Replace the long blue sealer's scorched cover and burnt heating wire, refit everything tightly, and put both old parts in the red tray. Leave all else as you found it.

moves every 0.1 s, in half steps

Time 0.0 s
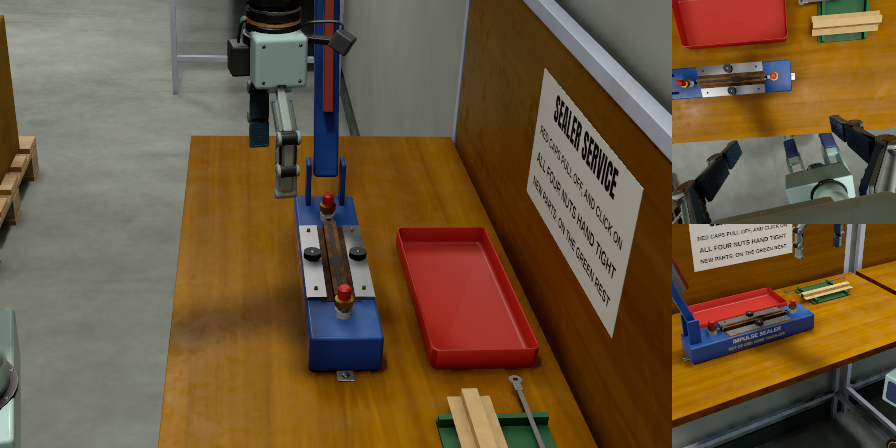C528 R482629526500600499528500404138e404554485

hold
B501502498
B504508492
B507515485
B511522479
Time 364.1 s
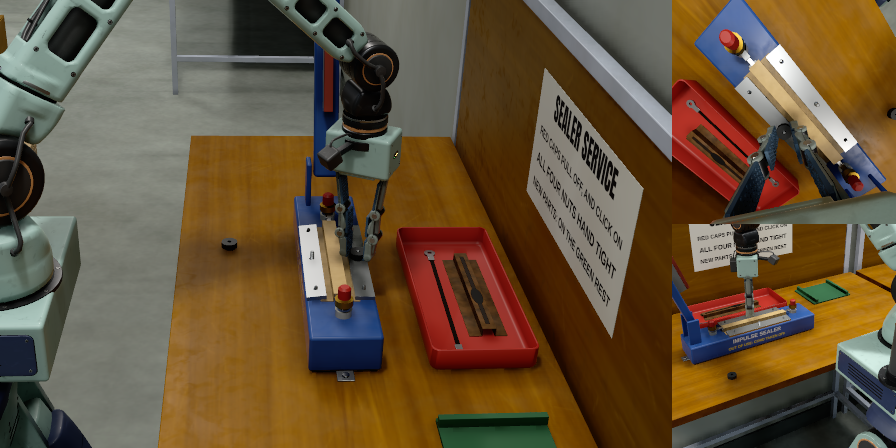C528 R511678569500600500407500536023e447554543

hold
R502504502502534500500
R502504504502560500500
R502504504500546498500
R502504504500520496500
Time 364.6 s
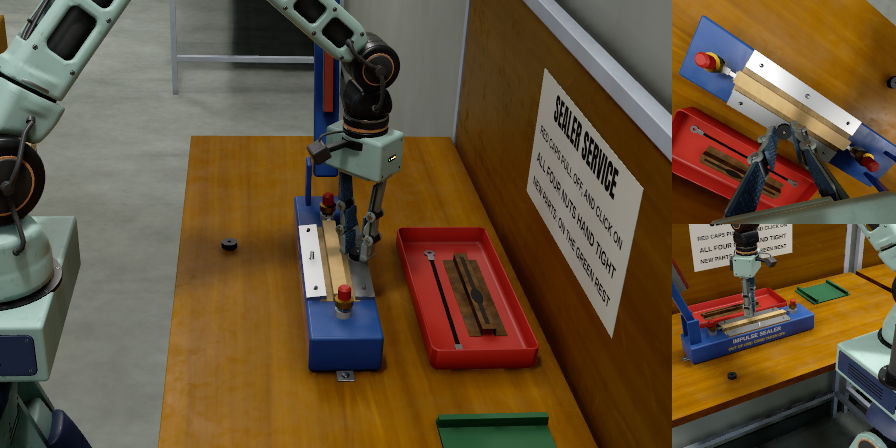C528 R511678569499600500421499561023e446555545

hold
hold
R502504502502534498500
R502504502502560498500
R502504502500548498500
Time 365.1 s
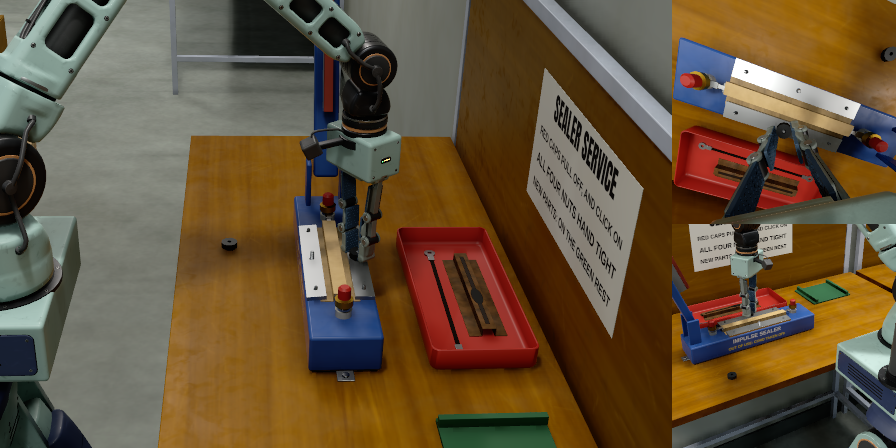C528 R511678569500600500439500579025e444555547

hold
hold
hold
R500504500500504500512
hold
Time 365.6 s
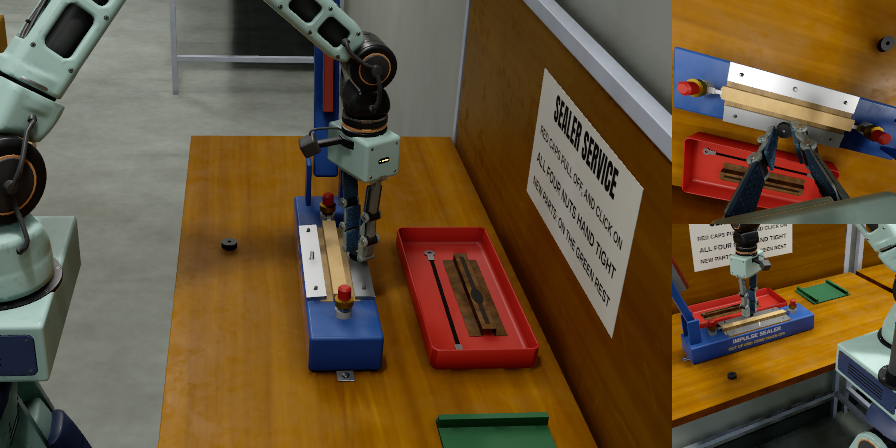C528 R511678569500600500442500582024e444555547

hold
hold
hold
hold
hold
hold
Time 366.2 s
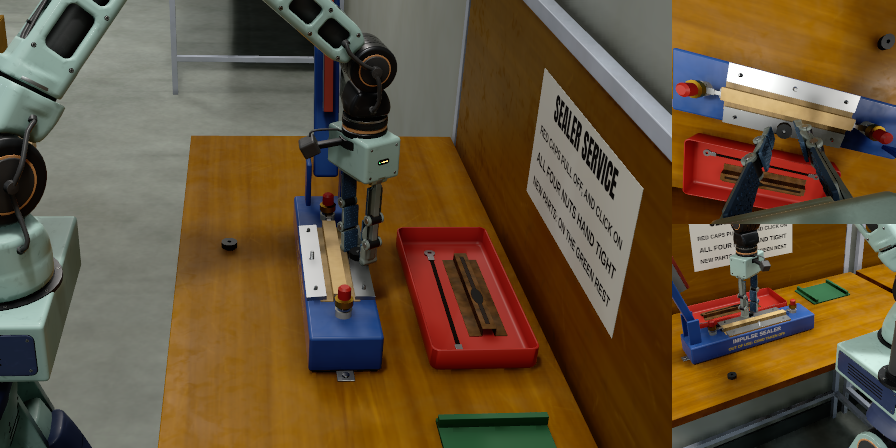C528 R511678569500600500443500582037e444555548

R500490500500494500500
R500474500500482500500
R490464505500460500500
R475464515500430500500
R456478529498406500500
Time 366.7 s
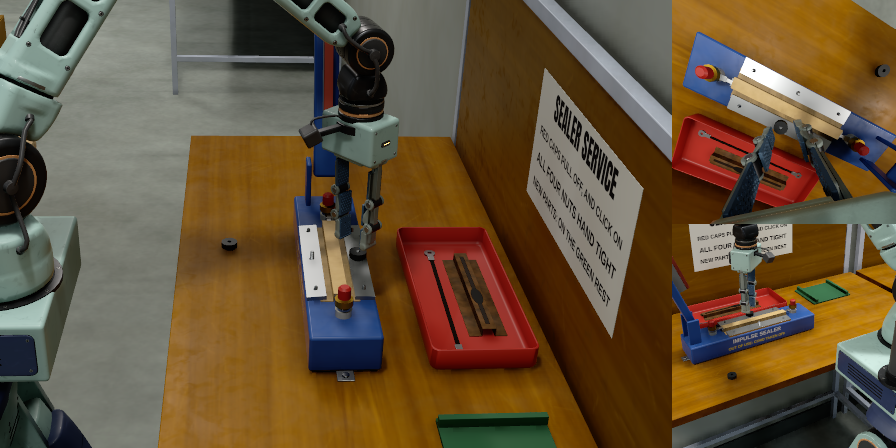C528 R509671571501600500421500561036e441551544

R438498540498396500500
R431512546500396500500
R427516546500396500500
R425516546498398500500
R423518551498396502500
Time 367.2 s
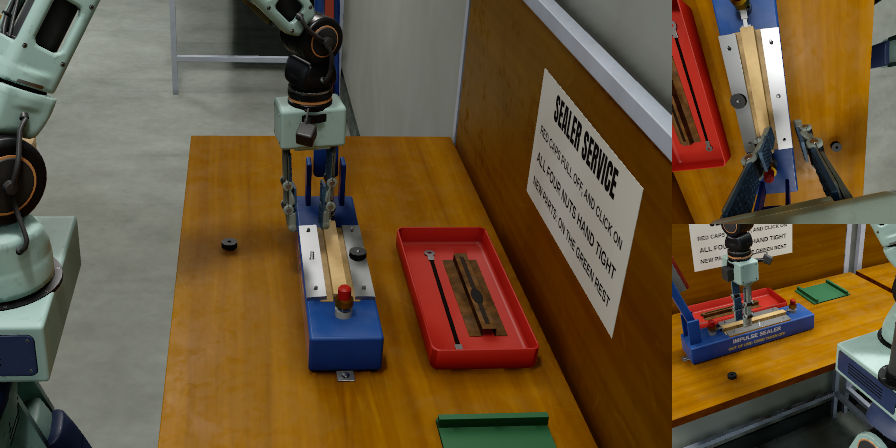C528 R490673583501600500406501467036e436547541

R427518550500396502500
R425518548500394500500
R425516548500394500500e500502500
R425518548500396502500
R434522542500400502500
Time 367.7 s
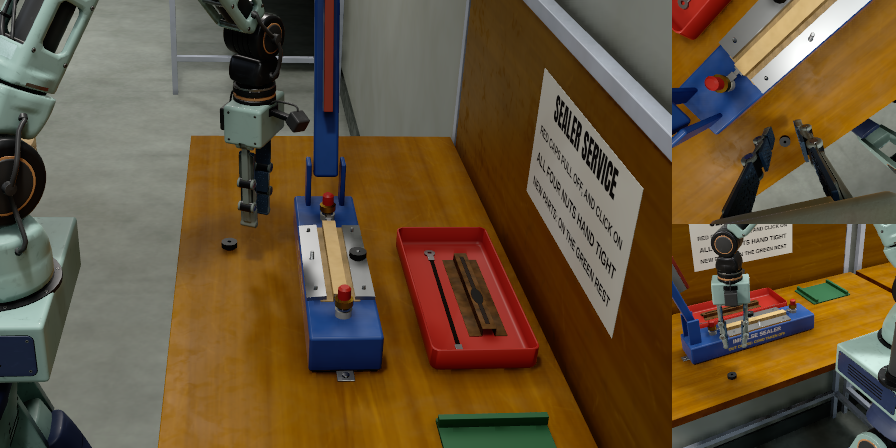C528 R469678596500600500477500403036e435547542

R440528537500402500500
R458534528500416500500
R479538515500432502500
R494532504500456502500
R500516500500482500500
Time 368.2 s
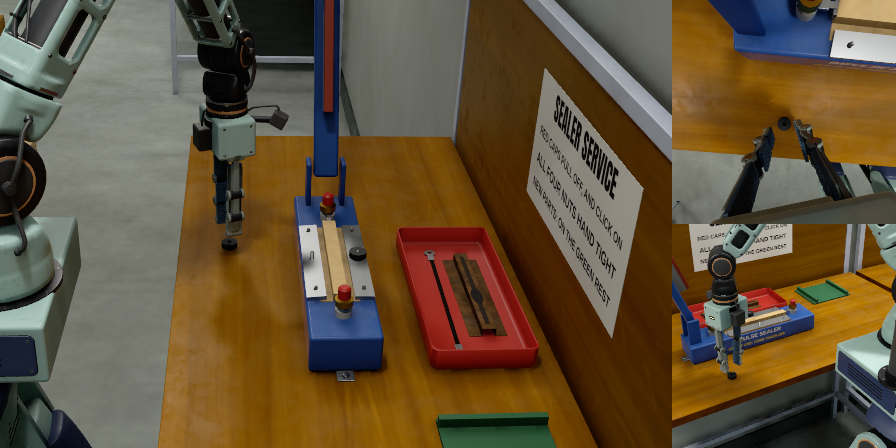C528 R460687602500600500546500411036e439552547

R500502498500496500500
hold
hold
R500512500
R500524502
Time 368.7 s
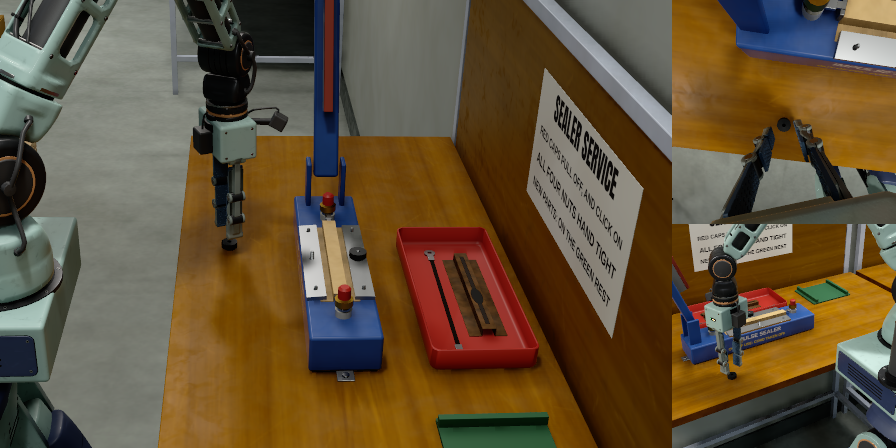C528 R459688602500600500548500412036e439552547

R502526502
R502522500
R500518498
R500516500
hold
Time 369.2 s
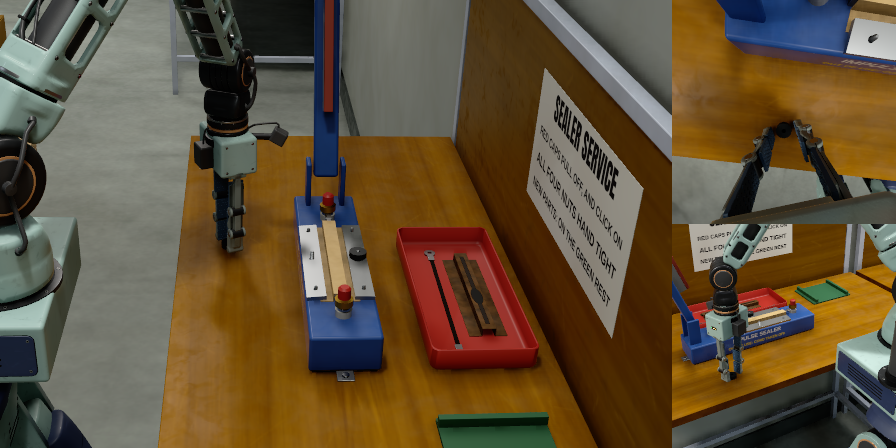C528 R460694602500600500547500412036e441555550

R500502500
hold
hold
R500500500500500500464
hold
hold
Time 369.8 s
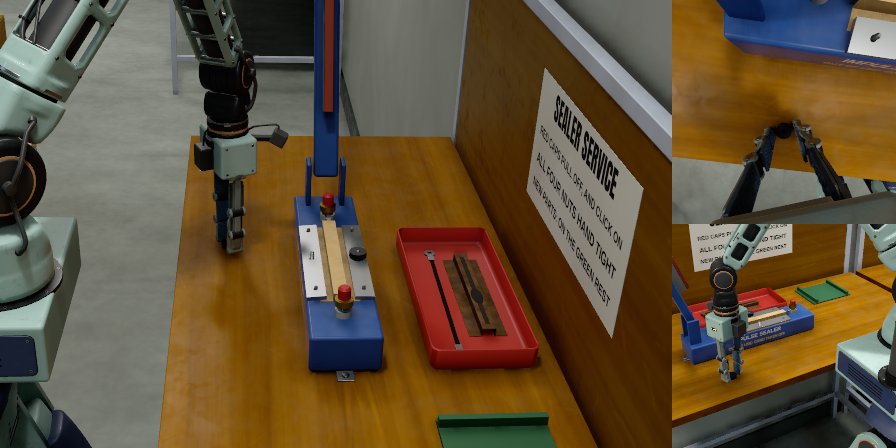C528 R460694602500600500547500412030e442555550

hold
hold
hold
R500498500500498500500
R500488500500486500500
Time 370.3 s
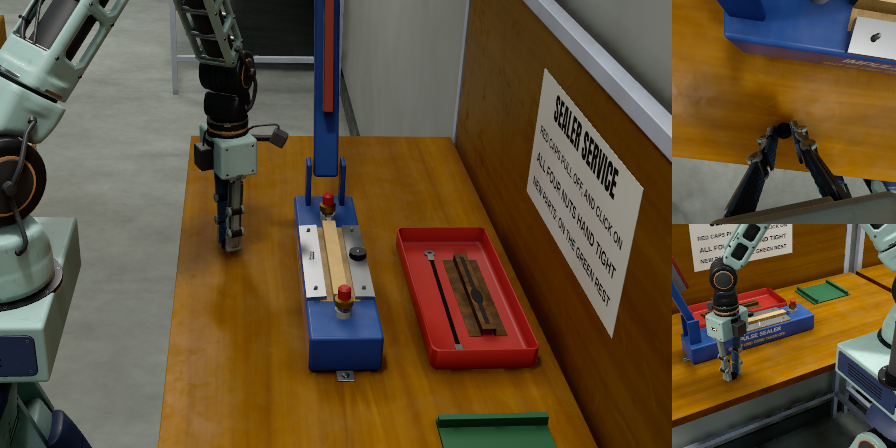C528 R460694602500600500548500412024e442555550

R502476498500470500500
R511468489500446500500
R523466479500424500500
R534466466500408500500
R542470458500402500500
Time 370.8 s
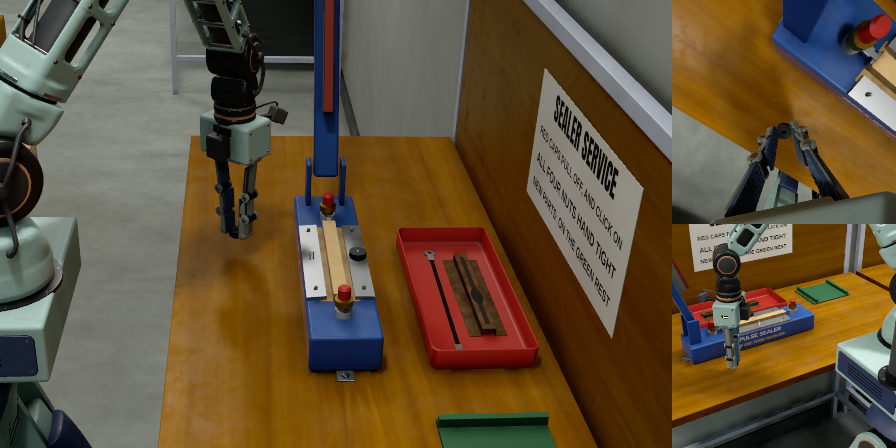C528 R464686598500600500588500452024e445552540

R545472451498396500500
R547472451498394500500
R547472453498396500500e532502434
R549472453498396500500
R547474453500398500500
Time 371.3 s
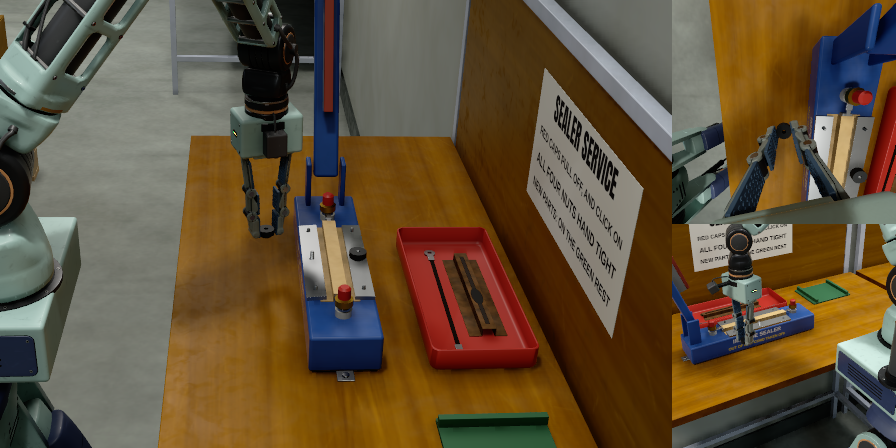C528 R477678585500600500589500546024e453551522

R544474455500400500500
R542476458498404500500
R540478462498412500500
R536480466500420500500
R532482468500426500500
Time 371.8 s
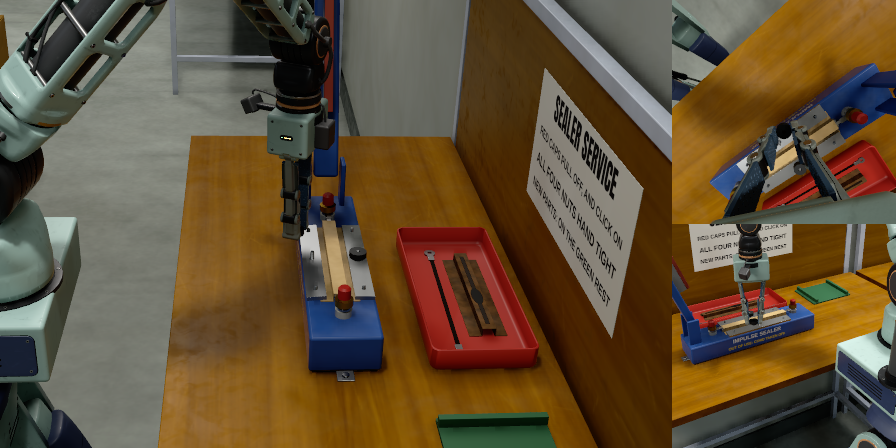C528 R489671574500600500522500597024e457553507

R528486470500430500500
R526492472498434500500
R519504481498444500500
R510516491500456500500e523522481
R504520498500474500500
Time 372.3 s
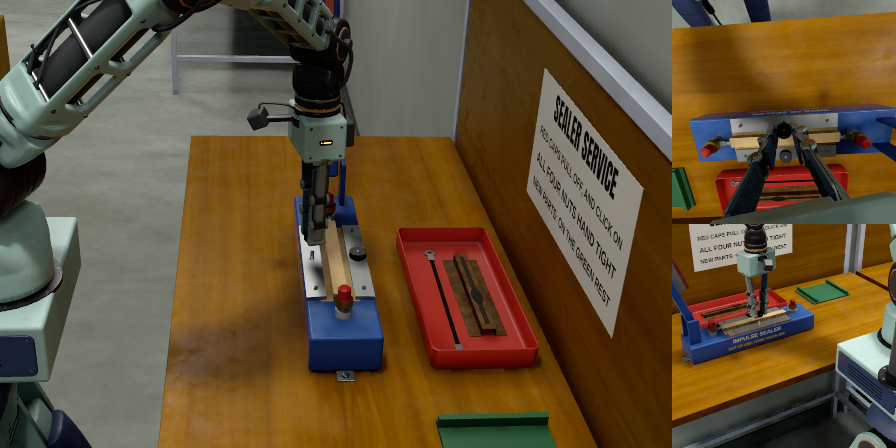C528 R494671568500600500467500594024e462558498

R500518498500490500500
hold
hold
R500500500
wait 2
R500502500
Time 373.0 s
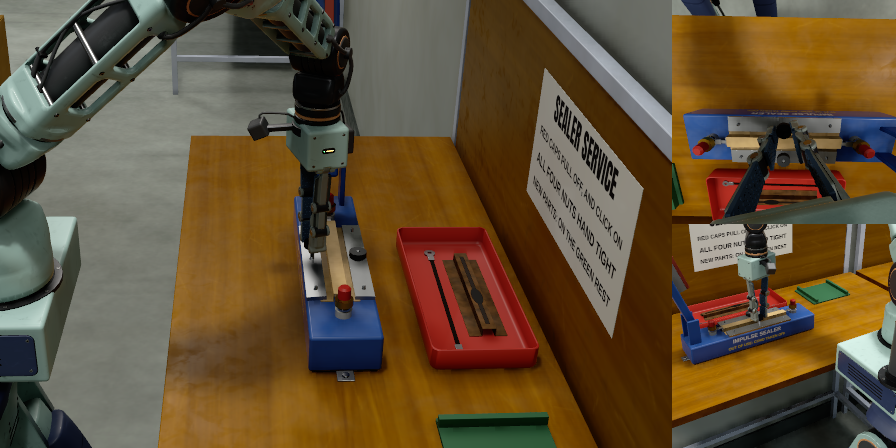C528 R494673568500600500463500593024e464559498

hold
R500506500
R500508500
R500508500
R500506500
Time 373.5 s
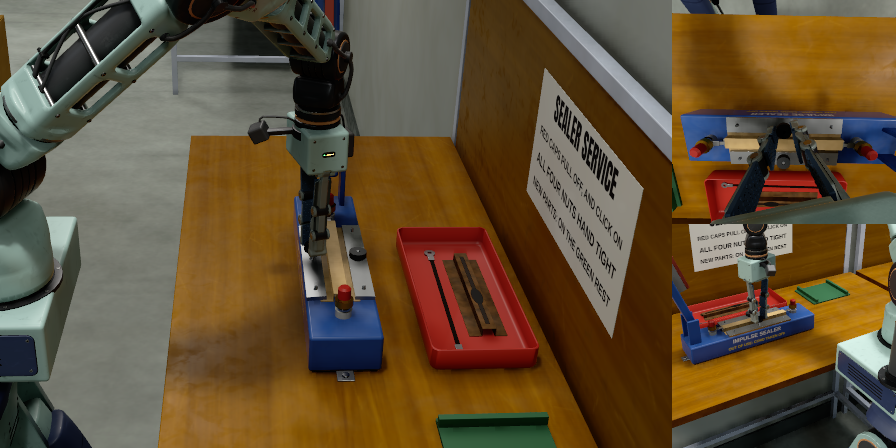C528 R495675568500600500463500593024e464560498

R500504500
hold
hold
hold
R500504500
R500508500500502500500
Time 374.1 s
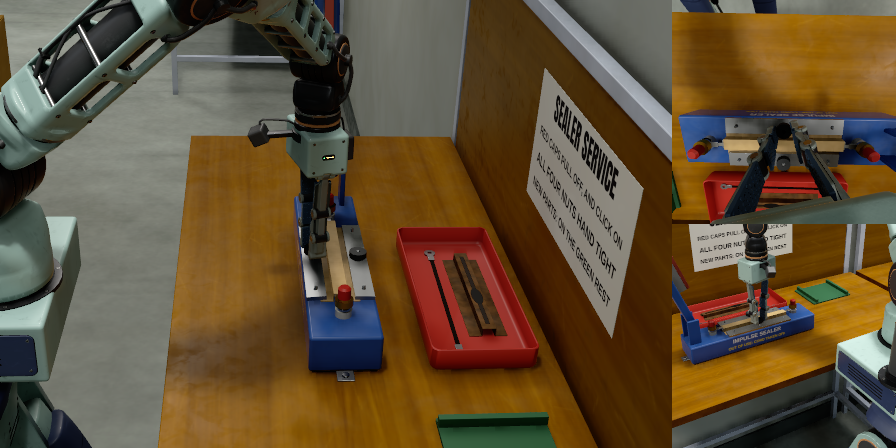C528 R494676568500600500463500593024e465560499

R500506500500518500500
R500502500500540500500
R500500500500574500500
R500500500500602498500
R500500500500614498500
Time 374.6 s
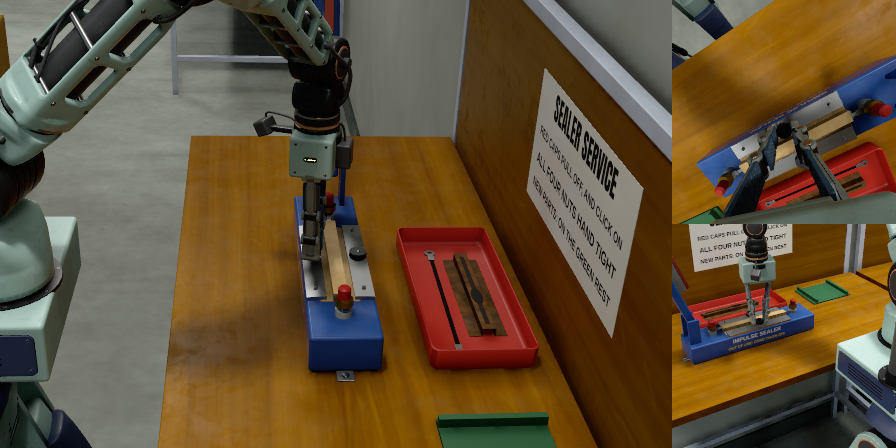C528 R494676568500600500526500597024e461557503

R502500500500616498500
R502500500500616498500
R502500500500616498500
R502500500500616498500
R502500500500616498500
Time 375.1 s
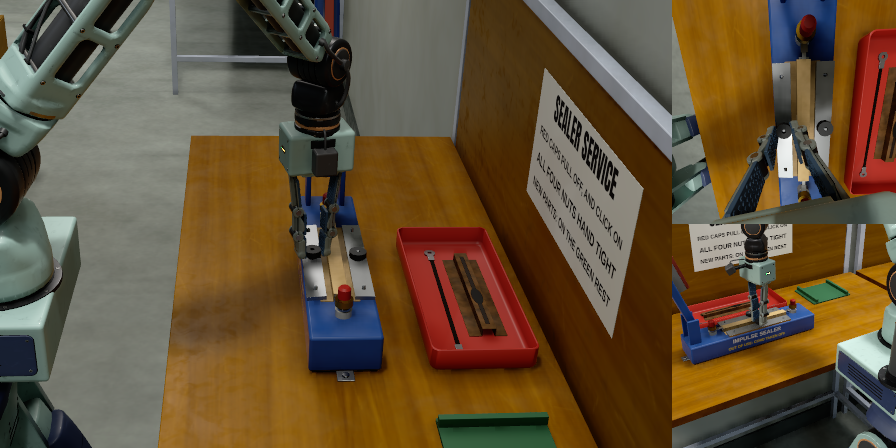C528 R494677568499600500598501522024e454551513

R502500500500616498500
R502500500500618498500
R502500500500614498500
R502500500500616498500e481492523
R502498500500618498500
